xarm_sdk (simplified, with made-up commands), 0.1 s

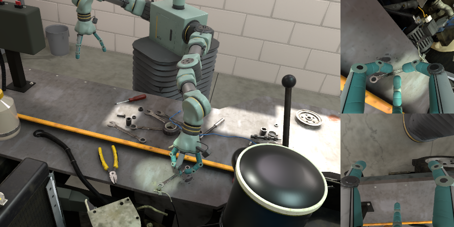R 507 -106 120, 0 0 -100, 0 100 0, 142, tips 0 -82 147, 71 41 147, -71 41 147. L 599 690 11, 33 19 -92, 85 37 38, 23, tips 0 20 133, 17 -10 132, -17 -10 133. Camera 1146 1161 796, -56 -57 -60, -75 65 9
right.set_servo_cartesian([507.2, -106.4, 120.2, -179.9, -0.1, 179.9])
right.set_gripper_position(850)
right.move_thumb(0.0, -81.8, 146.7)
right.move_index(70.7, 40.8, 146.7)
right.move_middle(-70.7, 40.8, 146.7)
left.set_servo_cartesian([599.4, 690.2, 11.4, 157.7, -2.3, 114.7])
left.set_gripper_position(139)
left.move_thumb(0.0, 20.3, 132.9)
left.move_index(16.6, -9.6, 132.5)
left.move_middle(-16.7, -9.8, 132.7)

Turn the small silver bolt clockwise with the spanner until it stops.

right.set_servo_cartesian([506.9, -106.0, 120.4, -180.0, -0.2, 179.8])
left.set_servo_cartesian([610.1, 682.3, 5.3, 156.2, -0.4, 114.8])
left.set_gripper_position(127)
left.move_thumb(0.0, 18.7, 132.9)
left.move_index(16.5, -9.5, 132.4)
left.move_middle(-15.8, -9.8, 132.7)
